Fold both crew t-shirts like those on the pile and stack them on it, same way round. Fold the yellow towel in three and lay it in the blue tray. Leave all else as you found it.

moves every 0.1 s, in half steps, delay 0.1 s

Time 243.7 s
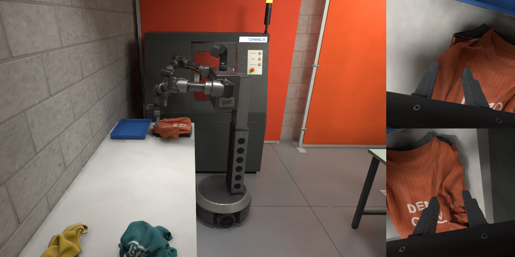C523 R439682814500600500500500600038e464591865 L429703755500600500500500600039e467611711

L482532514
L484540511
L489544508
L494546503
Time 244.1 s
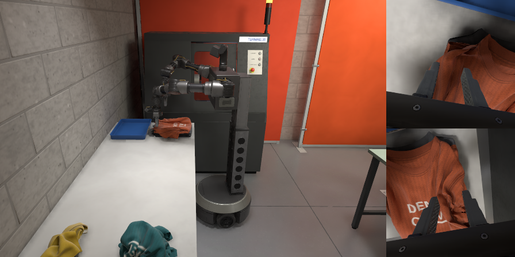C523 R439682814500600500500500600038e464591865 L426709757500600500500500600036e468616718

L498542500
L500536500500500500500
L500528500
L500516500
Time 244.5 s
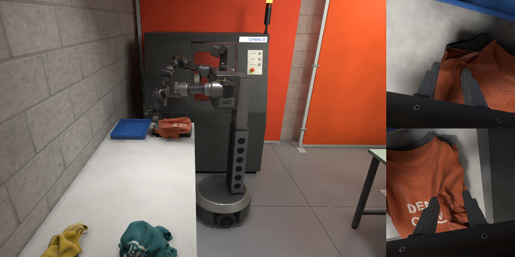C523 R439682814500600500500500600038e464591865 L425717757500600500500500600036e469623722

hold
hold
hold
hold
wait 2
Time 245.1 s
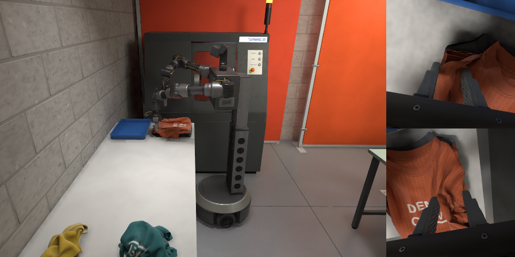C523 R439682814500600500500500600038e464591865 L425719757500600500500500600036e470624722

hold
L500498498500500500490
L500500498500500500490
L500500498500500500490
L502500500500500500490
L502500500500500500490
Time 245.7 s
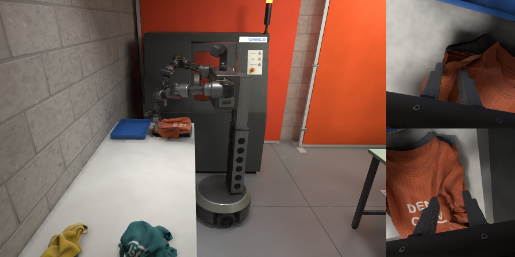C523 R439682814500600500500500600038e464591865 L425719757500600500499500600026e470624722

L500500500500500500490
L500500500500500500492
L500498500500500500492
hold
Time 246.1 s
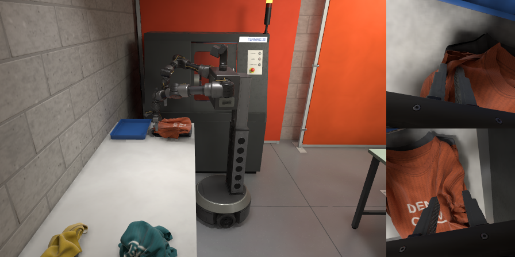C523 R439682814500600500500500600038e464591865 L425719757500600500500500600007e470624722

L500498500500500500495
L500500500
hold
hold
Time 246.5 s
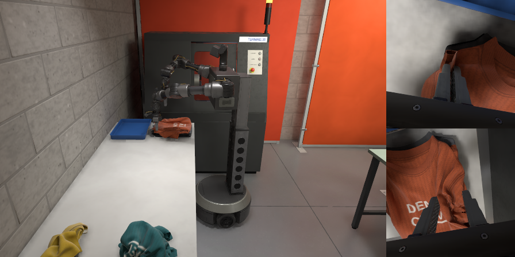C523 R439682814500600500500500600038e464591865 L425719757500600500500500600004e470624722

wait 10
L504488497
L506474497
R502500498 L509458494
R501500496 L513450492
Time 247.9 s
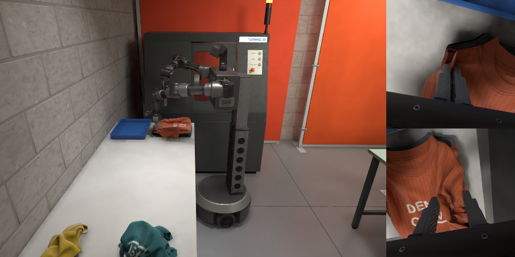C523 R439682814500600500500500600038e464591865 L425717757500600500500500600004e469622721

R501500494500498500500 L516440489
R500498492 L522438486500500500500
R500500492 L525442483500496500500
R498500490 L529444480500490500500e495452452
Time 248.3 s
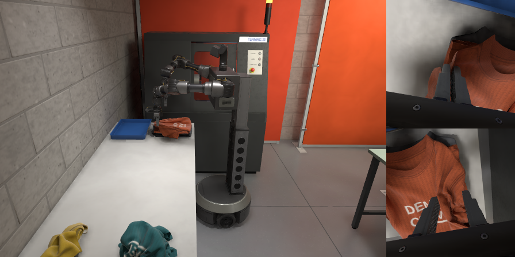C523 R439682813500600500499500600038e464591864 L428707755500600500500500600004e467614713

R496502491 L532446478500486500500e498454456
R496502489 L536448477500486498500
R495504487 L540450474500486498500
R495504485 L542452472500486498500e505450452
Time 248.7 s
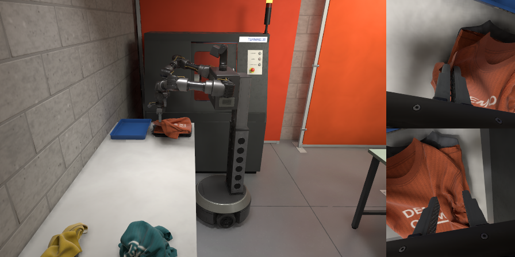C523 R438682812500600500499500600038e463591862 L434696751499600500492500600004e466605704

R493504483 L545454469500486500500e507448452
R492504481 L549454468500486500500e509452451
R492504479 L549456470500486498500e512450453
R492506477 L549458468500486498500e514450457
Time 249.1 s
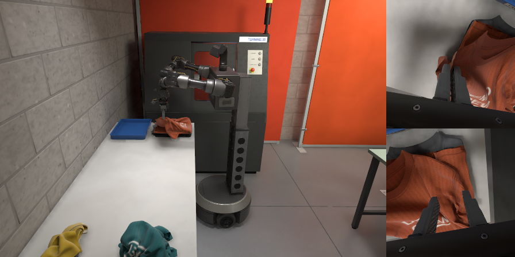C523 R437683809500600500499500600038e462591859 L442687746499600500483500599004e467596694

R489506476 L549458468500484498500e514456457
R491508473 L551460468500482498500e515464452
R490508467 L553458466500478498500e518462454
R488512459 L557458465500476498500e522452457
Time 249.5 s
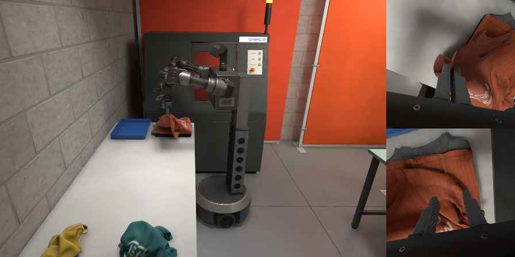C523 R435684804500600500499500600038e460592855 L452679740499600500473500596004e470588686

R485514450 L560454462500474500500e526448456
R483516442 L564454462500472500500e528452452
R482518436 L564458462502472498500e527464450
R483518432 L560462464500474498500
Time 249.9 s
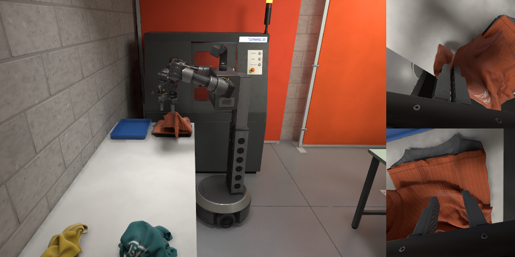C523 R432687795500600500499500600038e457594846 L463671733499600500457500590004e475579677

R483520432 L553468468500474498500
R485522432 L544472473500474498500
R488524435 L531480480500476498500
R488524437 L520486486500482500500
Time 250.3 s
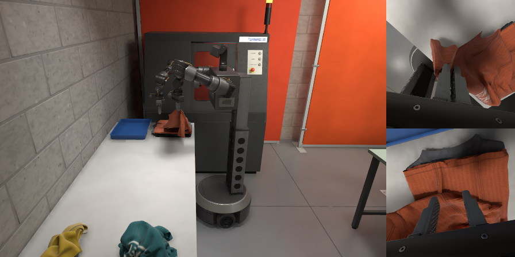C523 R429691783500600500499500600038e455598833 L473665726499600500442500582004e479574669

R491528441 L513494492500488500500
R491530443 L507496495
R493534440 L506496497
R493534440 L504496497
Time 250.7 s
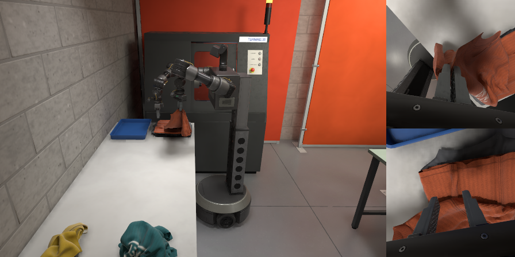C523 R427696771500600500499500600038e454603820 L476663724500600500435500576004e481572667

R496534444 L504498497
R497532450
R497528460 L502498498
R498522470
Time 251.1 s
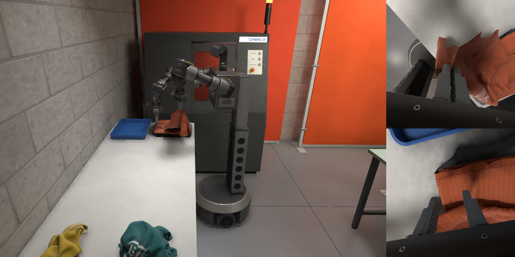C523 R426703760500600500499500600038e455609808 L477663723500600500435500576004e481572666

R499512482
hold
R500500500
hold
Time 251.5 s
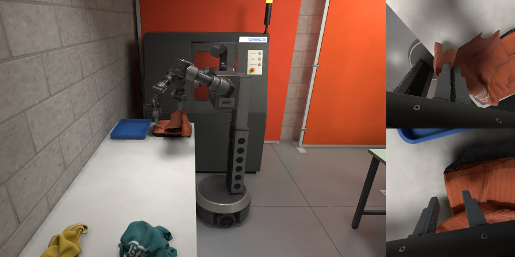C523 R426706756500600500499500600038e456611803 L477662723500600500435500576004e481572666

hold
hold
hold
hold
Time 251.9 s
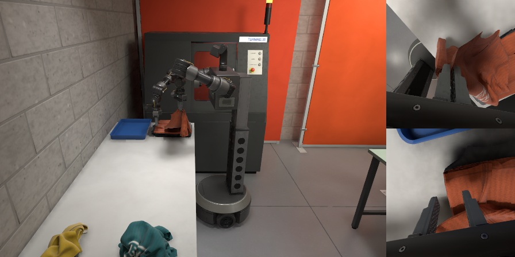C523 R426706756500600500499500600038e456611803 L477662723500600500435500576004e481572666

hold
hold
hold
hold
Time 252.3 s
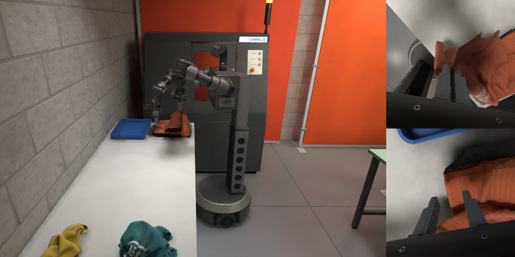C523 R426706756500600500499500600038e456611803 L477662723500600500435500576004e481572666

hold
hold
hold
hold
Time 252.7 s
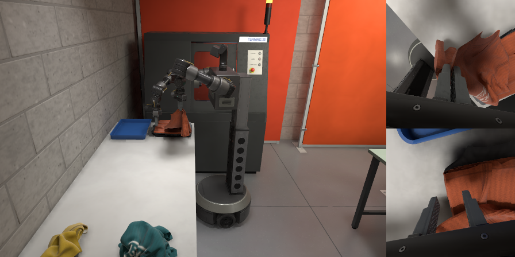C523 R426706756500600500499500600038e456611803 L477662723500600500435500576004e481572666

hold
hold
hold
hold
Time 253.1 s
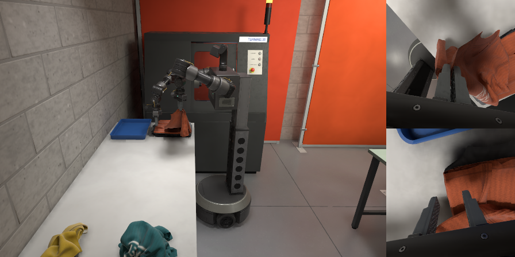C523 R426706756500600500499500600038e456611803 L477662723500600500435500576004e481572666

hold
hold
hold
hold
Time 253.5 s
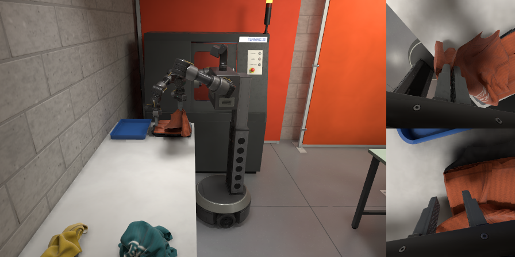C523 R426706756500600500499500600038e456611803 L477662723500600500435500576004e481572666

hold
hold
hold
hold
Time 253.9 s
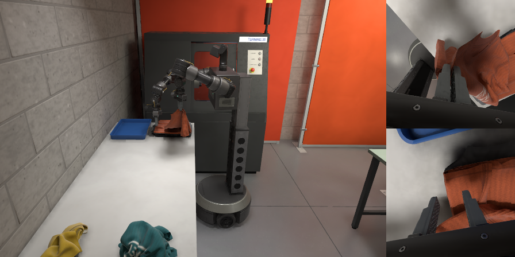C523 R426706756500600500499500600038e456611803 L477662723500600500435500576004e481572666

hold
hold
hold
hold
hold
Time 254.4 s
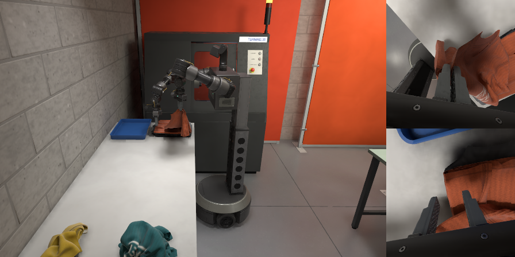C523 R426706756500600500499500600038e456611803 L477662723500600500435500576004e481572666

hold
hold
R496508501500500500494
R490516502
R486530503
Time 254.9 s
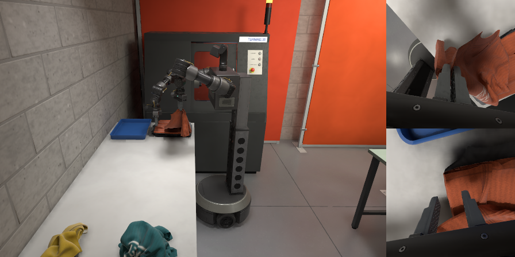C523 R425706756500600500499500600032e456612803 L477662723500600500435500576004e481572666

R484536503
R488544500498502498500
R494548499
R498548500
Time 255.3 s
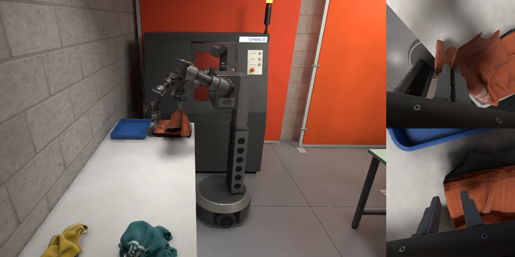C523 R422714756501600499500501600032e457617801 L477662723500600500435500576004e481572666

R500544500
R500536500
R500528500
hold
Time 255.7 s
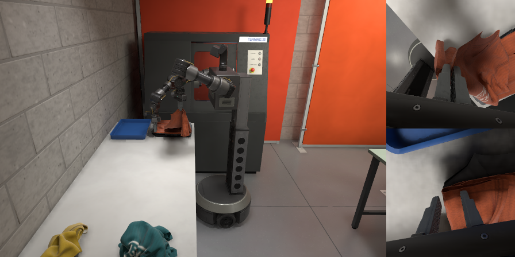C523 R422722756501600499500501600032e458623799 L477662723500600500435500576004e481572666

R500506500
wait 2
R501500504500500500468
R500500508
R500500512
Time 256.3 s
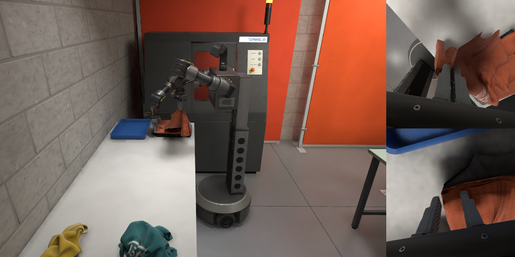C523 R422723757501600499500501600032e458625799 L477662723500600500435500576004e481572666

R500500512
hold
hold
hold
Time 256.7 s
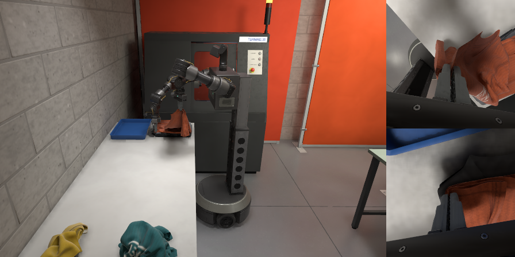C523 R422723758501600499500501600002e457625801 L477662723500600500435500576004e481572666

hold
hold
R500488502
R502476502502500502500
R502468500
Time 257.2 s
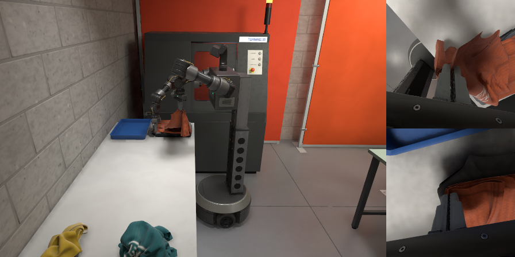C523 R422722759500600499500501600002e457624801 L477662723500600500435500576004e481572666

R506470499
R504470497
R504470497
R504470499
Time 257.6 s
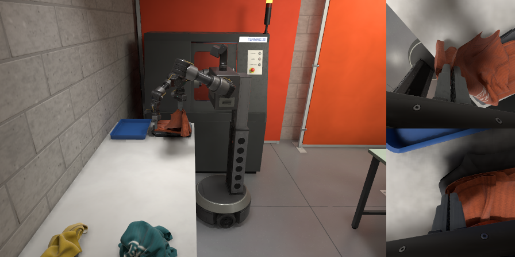C523 R423716758500600500500500600002e456620802 L477662723500600500435500576004e481572666

R504470499
R502480500
hold
hold
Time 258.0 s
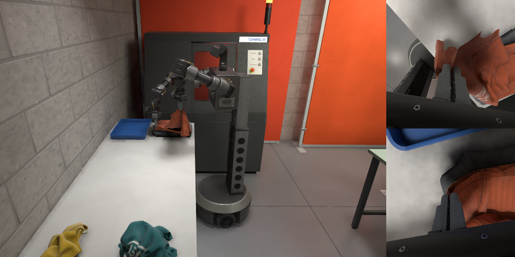C523 R424711758500600500500500600002e456616803 L477662723500600500435500576004e481572666

hold
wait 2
R504486501500502502500e497482505 L500496500500498500500
R507474503500504502500 L500492500500496500500
R511456504500508502500 L500486500500494502500
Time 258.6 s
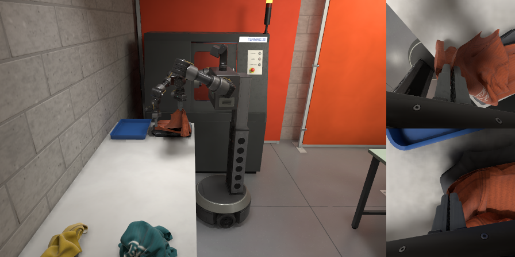C523 R424710758499600500500500600002e456615804 L477662723500600500435500576004e481572666

R515448505498510502500 L500482500501494504500
R516436507499514504500 L500478500501494504500
R517434513499514504500 L500476500501492504500
R519432515500516502500 L500476498498492502500
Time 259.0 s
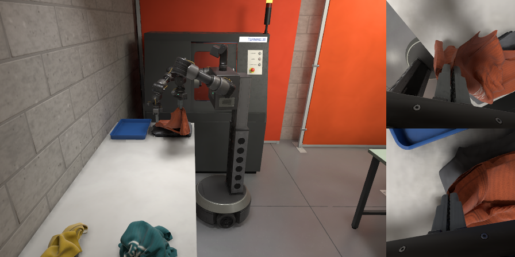C523 R426700759497600500508500600002e455608809 L477659723498600500432498574004e483570665

R519434515500516502500 L498476498499492504500
R519434517500516502500e505440528 L498476498501492504500
R518436519498514502500e507438527 L498476498501492504500
R518436521498514502500e509438529 L499476496501492504500
